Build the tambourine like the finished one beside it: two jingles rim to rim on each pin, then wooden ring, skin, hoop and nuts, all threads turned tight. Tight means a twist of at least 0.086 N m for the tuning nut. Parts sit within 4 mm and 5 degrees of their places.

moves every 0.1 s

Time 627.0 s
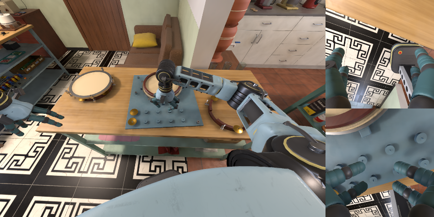C554 R502616338500600500595500470039t518472612i519528612m481528612r481472612e575573316 L379597303500600500596500529112t519566631i519434631m481434631r481566631e375541226 E482554

R418499469500482501500
R419504470500482501500
R423512471500481501500
R433520475500483501500
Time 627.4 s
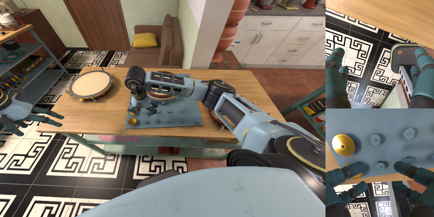C554 R475617328501600500599499490039t518472612i519528612m481528612r481472612e550573318 L379597303500600500596500529112t519566631i519434631m481434631r481566631e375541226 E482554

R449526481500485501500
R467524487501490501500
R483517493
hold
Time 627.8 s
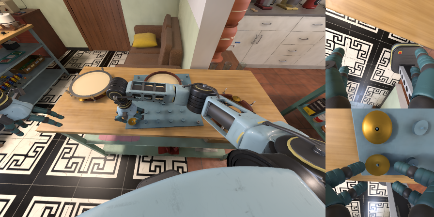C554 R461624323501600500600499504039t518472612i519528612m481528612r481472612e537574316 L379597303500600500596500529112t519566631i519434631m481434631r481566631e376541227 E482554

R499503499500499502500
hold
hold
R502505500500500500500
